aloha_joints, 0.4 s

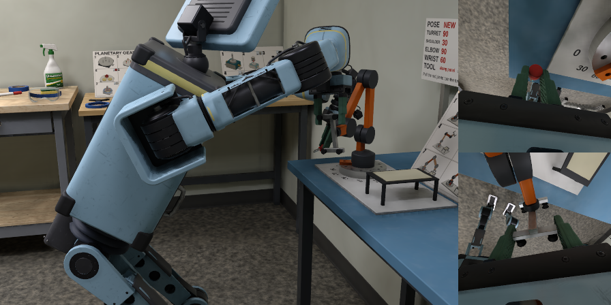R joints 144 -2 -95 70 -69 107 -153, 494 22 199, -2 -24 -97, 69 -71 16, 64. L joints 120 41 -88 71 104 -108 42, 548 302 55, -36 -6 -93, 16 -99 0, 20. Torso joints 368. Base. Camera 152 -1373 500, 4 96 -27, 100 -5 -1
[2.091, 0.708, -1.542, 1.244, 1.810, -1.880, 0.739, 0.18, 2.506, -0.037, -1.652, 1.217, -1.209, 1.859, -2.664, 0.58, 0.368, 0.000, 0.000, 0.000]

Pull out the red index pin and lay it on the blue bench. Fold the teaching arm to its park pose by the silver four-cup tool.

[2.088, 0.635, -1.673, 1.063, 1.896, -1.886, 0.613, 0.00, 2.424, -0.035, -1.612, 1.137, -1.183, 1.740, -2.637, 0.49, 0.368, 0.000, 0.000, 0.000]
